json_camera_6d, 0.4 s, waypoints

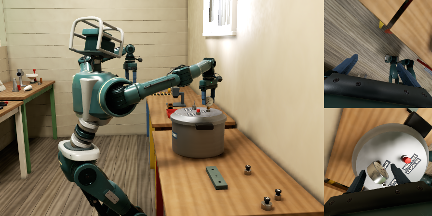R 256 -37 1857, 1 98 20, -68 16 -72, 71. L -209 -185 2253, 1 98 20, 49 17 -86, 110. Base. Camera 629, -1 -98 -20
{"right": {"position": [0.256, -0.037, 1.857], "rotation": [0.737, 0.128, -0.664, -0.676, 0.160, -0.719], "gripper": 0.071}, "left": {"position": [-0.209, -0.185, 2.253], "rotation": [0.873, -0.108, 0.475, 0.487, 0.174, -0.856], "gripper": 0.110}, "base": [0.000, 0.000, 0.000]}

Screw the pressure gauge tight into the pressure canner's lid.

{"right": {"position": [0.255, -0.037, 1.857], "rotation": [0.984, 0.024, -0.174, -0.175, 0.207, -0.963], "gripper": 0.038}, "left": {"position": [-0.209, -0.185, 2.253], "rotation": [0.873, -0.108, 0.475, 0.487, 0.174, -0.856], "gripper": 0.110}, "base": [0.000, 0.000, 0.000]}
